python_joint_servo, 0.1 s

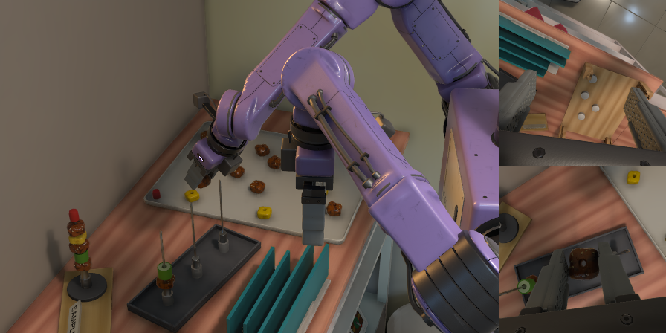R joints 149 2 26 103 -47 -57 -66, 568 -168 226, 43 -33 -84, -60 -80 1, 34. L joints 152 49 70 116 94 124 -159, 342 165 402, 0 0 -100, 0 100 0, 94. Torso joints 819. Base. Camera 313 1070 1089, 11 -82 -56, -99 -11 -3
right.servo_j([2.604, 0.038, 0.449, 1.796, -0.821, -0.990, -1.146])
right.gripper.move(0.034)
left.servo_j([2.649, 0.861, 1.219, 2.027, 1.638, 2.157, -2.782])
left.gripper.move(0.094)
torso.move(0.819)
base.move(0.000, 0.000, 0.000)

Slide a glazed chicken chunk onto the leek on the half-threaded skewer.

right.servo_j([2.478, -0.038, 0.540, 1.611, -0.828, -0.993, -1.252])
right.gripper.move(0.030)
